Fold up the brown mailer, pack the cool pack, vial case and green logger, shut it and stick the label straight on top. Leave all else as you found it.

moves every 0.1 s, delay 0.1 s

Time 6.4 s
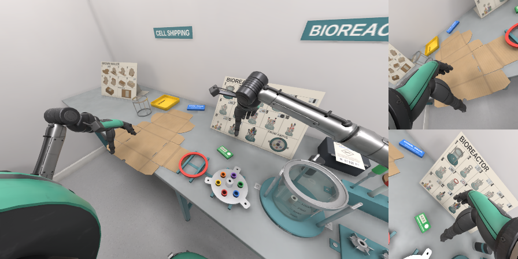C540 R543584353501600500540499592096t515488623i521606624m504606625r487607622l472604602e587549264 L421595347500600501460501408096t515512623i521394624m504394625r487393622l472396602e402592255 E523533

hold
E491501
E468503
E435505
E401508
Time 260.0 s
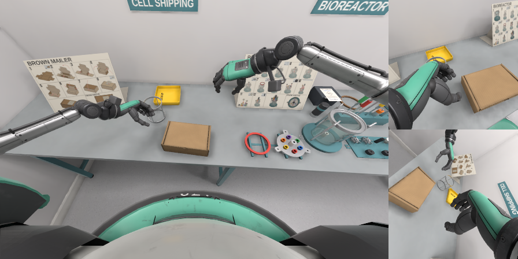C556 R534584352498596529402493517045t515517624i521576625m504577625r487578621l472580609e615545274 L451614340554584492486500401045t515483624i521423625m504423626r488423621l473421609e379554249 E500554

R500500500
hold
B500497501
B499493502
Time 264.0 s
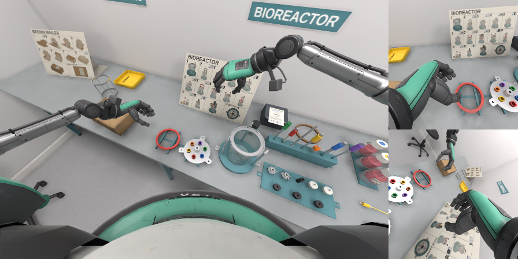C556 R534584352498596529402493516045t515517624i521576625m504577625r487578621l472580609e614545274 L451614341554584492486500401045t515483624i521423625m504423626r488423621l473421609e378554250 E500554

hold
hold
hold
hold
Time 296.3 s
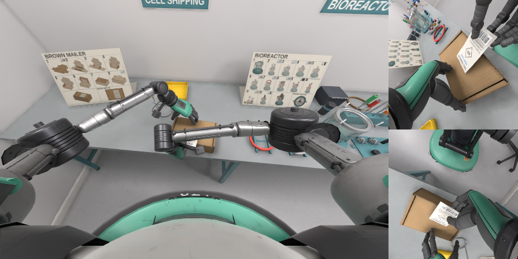C556 R493625317528554579482584449015t515532624i521562625m504562625r487562621l472564609e563568295 L488632352493598516402490517096t515512623i521394624m504395625r487393622l472395602e418571287 E500554

Ri500499500 Lm501504502
hold
hold
hold
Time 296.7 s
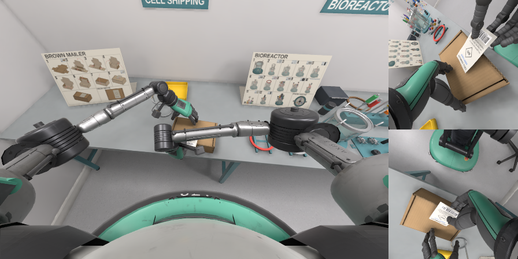C556 R493625317528554579482584449014t515532624i521561625m504562625r487562621l472564609e563568295 L488632352493598516402490517096t515512623i521394624m504394625r487393622l472395602e418571287 E500554

hold
L497500500m500504501
L497495500
L498490501
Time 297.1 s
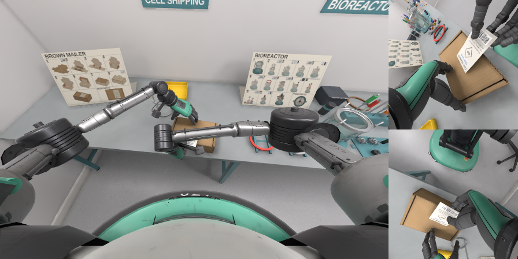C556 R493625317528554579482584449014t515532624i521561625m504562625r487562621l472564609e563568295 L488632351492598516402489517096t515512623i521394624m504395626r487393622l472395602e418571287 E500554

R500499501 L500487500m500498499
R501500507 L500490498m500496499
R503501514 L499495497
R504502517 L498497496500501500500
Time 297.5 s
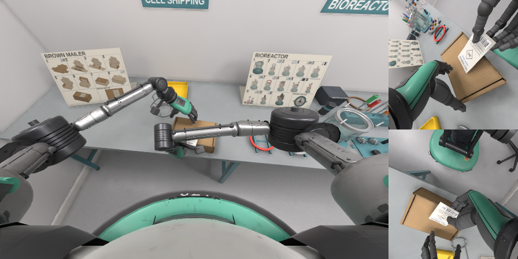C556 R493625318528554579482584449014t515532624i521561625m504562625r487562621l472564609e563568295 L488628351490598516402488517096t515512623i521394624m504396626r487393622l472395602e417569287 E500554

R503502517 L498498496
R503502516 L498498496500501500500
R503502514 L498497496
R503502513 L499497496
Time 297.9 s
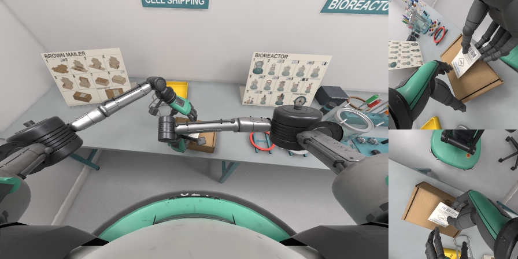C556 R495626325528555579482584449014t515532624i521561625m504562625r487562621l472564609e564567295 L487627349490598516402488518096t515512623i521394624m504394626r487393622l472395602e415569286 E500554

R502502512 L499498496
R501502507 L499499498500501500500
hold
R500500500 L500499500
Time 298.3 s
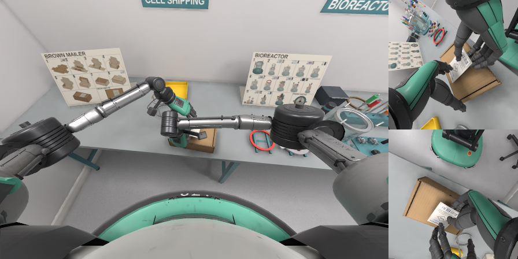C556 R496627330528555579482584449014t515532624i521561625m504562625r487562621l472564609e564566296 L486626348491598516403488519096t515512623i521394624m504394626r487393622l472395602e414569285 E500554

hold
Ri500501500
hold
hold
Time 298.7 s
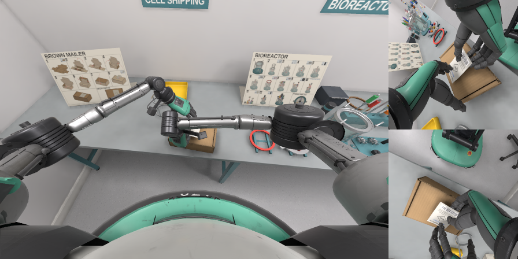C556 R496627330528555579482584449014t515532624i521562625m504562625r487562621l472564609e564566296 L486626348491598516403488519096t515512623i521394624m504394626r487393622l472395602e414569285 E500554

R500499499
hold
Ri500499500
hold
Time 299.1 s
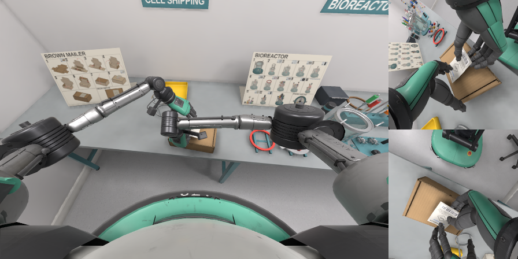C556 R496627330528555579482584449015t515532624i521562625m504562625r487562621l472564609e564566296 L486626348491598516403488519096t515512623i521394624m504394626r487393622l472395602e414569285 E500554

hold
hold
hold
hold
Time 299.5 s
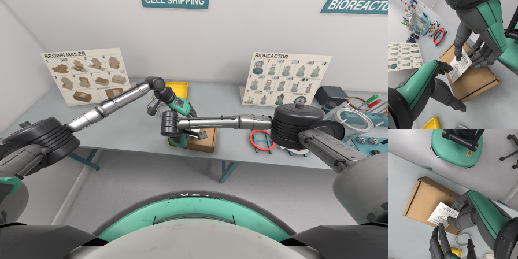C556 R496627330528555579482584449014t515532624i521561625m504562625r487562621l472564609e564566296 L486626348491598516403488519096t515512623i521394624m504394626r487393622l472395602e414569285 E500554

hold
L504508500e503499502
L507515500
L505514500
L502510499
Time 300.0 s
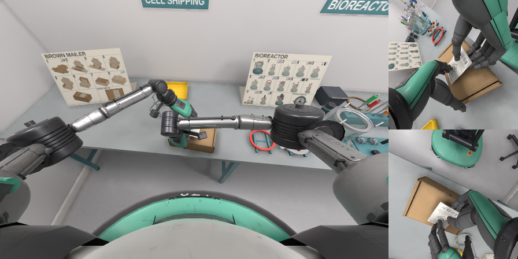C556 R496627330528555579482584449014t515532624i521561625m504562625r487562621l472564609e564566296 L488630348491598516403488519096t515512623i521394624m504394626r487393622l472395602e415569286 E500554

L500507500
R500500499 L500507500
hold
hold
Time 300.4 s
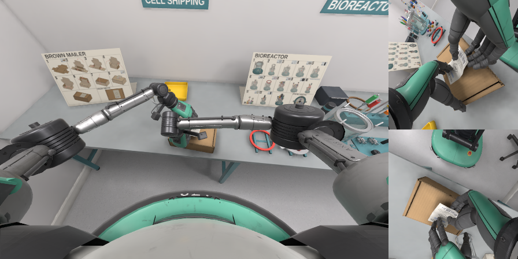C556 R496627330528554579482584449014t515532624i521562626m504562625r487562621l472564609e565566296 L489632348492598517402489519096t515512623i521394624m504395625r487393622l472395602e416570286 E500554

R500500498 L499505500
R500501497 Lm499498500
R499501495
R499501495
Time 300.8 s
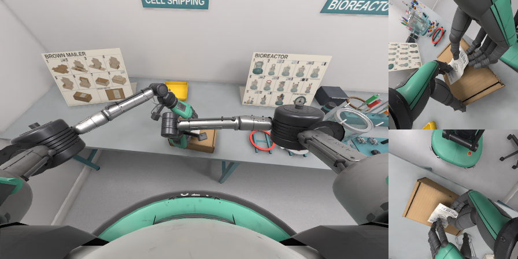C556 R496628329528554579482584449015t515532624i521562626m504562625r487562621l472564609e565567295 L489632348493598516402490519096t515512623i521394624m504395625r487393622l472395602e416570286 E500554

R499500496
Lm499497501
hold
hold
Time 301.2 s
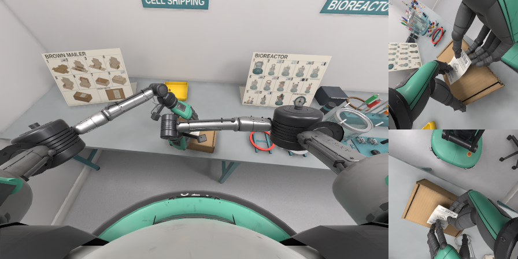C556 R496628328528554579482584449014t515532624i521561625m504562625r487562621l472564609e564567296 L489633348493598517402489519096t515512623i521394624m504395625r487393622l472395602e416571286 E500554

hold
hold
R501500502 Lm499496500
hold
hold
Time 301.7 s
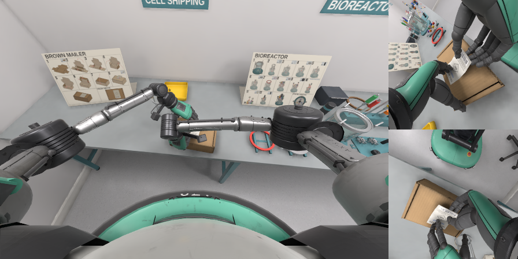C556 R496628328528554579482584449014t515532624i521561625m504562625r487562621l472564609e564567296 L489632348493598517402490519096t515512623i521394624m504395625r487393622l472395602e416570286 E500554

hold
hold
Lm499496500
Lm499495500
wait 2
R500500498
R499500493
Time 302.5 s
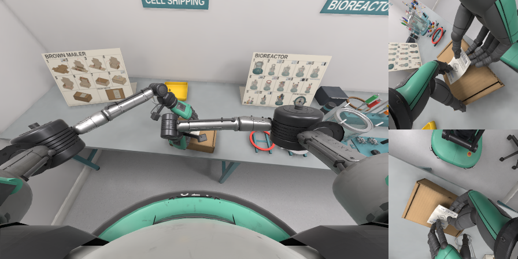C556 R496628328528554579482584449014t515532624i521561625m504562625r487562621l472564609e565567296 L488632348493598517402490519096t515512623i521394624m504394625r487393622l472395602e416570286 E500554

R498500490
R498500490
R498499488
R497497484 Lm499495500
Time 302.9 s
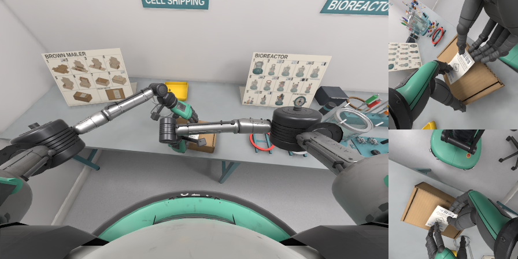C556 R495628324528554579482584449014t515532624i521561625m504562625r487562621l472564609e564568295 L488632348493598517402490519096t515512623i521394624m504394625r487393622l472395602e416570286 E500554

R496495479
R496493476
R497494481 Lm499494499
R499497492
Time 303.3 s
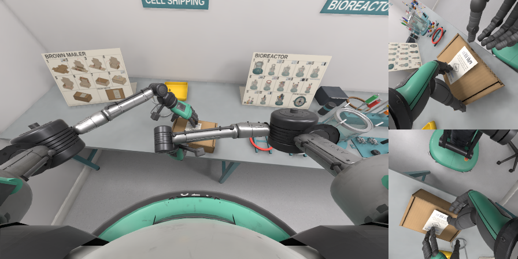C556 R493625314527554579482584449014t515532624i521561625m504562625r487562621l472564609e563569294 L488632349493598517402490519096t515512623i521394624m504394625r487393622l472395602e416570286 E500554

hold
Lm500495500
Lm500496500
hold
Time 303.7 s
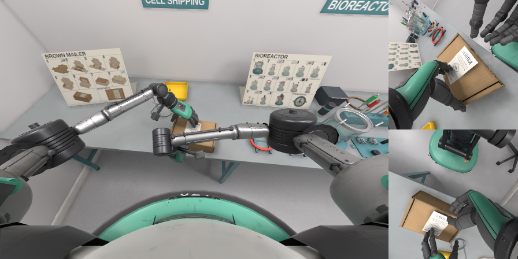C556 R493625314528554579482584449014t515532624i521561625m504562625r487562621l472564609e563569294 L488632348493598517402490519096t515512623i521394624m504392625r487393622l472395602e416570286 E500554

hold
Lm500498500
hold
R501499500t500498500i500502500m500502501r500502500l500502500 Lm500499501
